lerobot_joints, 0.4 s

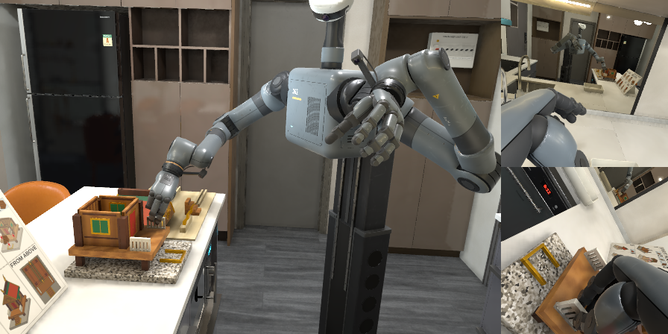R joints 33 49 -58 111 34 -45 -2, 568 -70 1024, 34 -12 -93, 42 91 4, 2, tips 16 36 123, 24 54 125, 6 54 124, -14 43 56. L joints -43 40 81 144 -121 78 -96, 330 493 1362, 75 -3 -66, -15 -98 -13, 96, tips 17 13 122, 29 -106 123, 6 -107 125, -18 -107 121. Torso joints 846. Base. Camera 734 1045 1493, -37 -89 -27, -93 37 3
{"right_j1.pos": 33.3, "right_j2.pos": 48.8, "right_j3.pos": -57.7, "right_j4.pos": 110.7, "right_j5.pos": 33.6, "right_j6.pos": -45.1, "right_j7.pos": -2.0, "right_grip.pos": 2, "right_thumb_x.pos": 15.9, "right_thumb_y.pos": 36.3, "right_thumb_z.pos": 123.2, "right_index_x.pos": 24.1, "right_index_y.pos": 54.1, "right_index_z.pos": 125.1, "right_middle_x.pos": 5.6, "right_middle_y.pos": 54.5, "right_middle_z.pos": 123.9, "right_ring_x.pos": -13.6, "right_ring_y.pos": 43.2, "right_ring_z.pos": 56.0, "left_j1.pos": -43.1, "left_j2.pos": 40.4, "left_j3.pos": 80.9, "left_j4.pos": 143.6, "left_j5.pos": -120.9, "left_j6.pos": 77.7, "left_j7.pos": -96.5, "left_grip.pos": 100, "left_thumb_x.pos": 16.8, "left_thumb_y.pos": 12.6, "left_thumb_z.pos": 122.0, "left_index_x.pos": 29.1, "left_index_y.pos": -106.0, "left_index_z.pos": 123.5, "left_middle_x.pos": 5.6, "left_middle_y.pos": -106.9, "left_middle_z.pos": 124.6, "left_ring_x.pos": -18.0, "left_ring_y.pos": -107.0, "left_ring_z.pos": 121.0, "t1.pos": 846.1, "forward.pos": 0.0, "left.pos": 0.0, "turn_left.pos": 0.0}

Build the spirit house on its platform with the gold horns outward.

{"right_j1.pos": 33.4, "right_j2.pos": 48.8, "right_j3.pos": -57.7, "right_j4.pos": 110.6, "right_j5.pos": 33.8, "right_j6.pos": -45.2, "right_j7.pos": -2.2, "right_grip.pos": 3, "right_thumb_x.pos": 16.0, "right_thumb_y.pos": 35.3, "right_thumb_z.pos": 123.2, "right_index_x.pos": 24.1, "right_index_y.pos": 55.4, "right_index_z.pos": 125.2, "right_middle_x.pos": 5.6, "right_middle_y.pos": 55.7, "right_middle_z.pos": 124.0, "right_ring_x.pos": -13.5, "right_ring_y.pos": 43.2, "right_ring_z.pos": 55.9, "left_j1.pos": -43.1, "left_j2.pos": 40.5, "left_j3.pos": 80.9, "left_j4.pos": 143.6, "left_j5.pos": -120.9, "left_j6.pos": 77.8, "left_j7.pos": -96.4, "left_grip.pos": 100, "left_thumb_x.pos": 16.8, "left_thumb_y.pos": 12.6, "left_thumb_z.pos": 122.0, "left_index_x.pos": 29.1, "left_index_y.pos": -105.9, "left_index_z.pos": 123.5, "left_middle_x.pos": 5.6, "left_middle_y.pos": -106.9, "left_middle_z.pos": 124.6, "left_ring_x.pos": -18.0, "left_ring_y.pos": -107.0, "left_ring_z.pos": 121.0, "t1.pos": 846.3, "forward.pos": 0.0, "left.pos": 0.0, "turn_left.pos": 0.0}
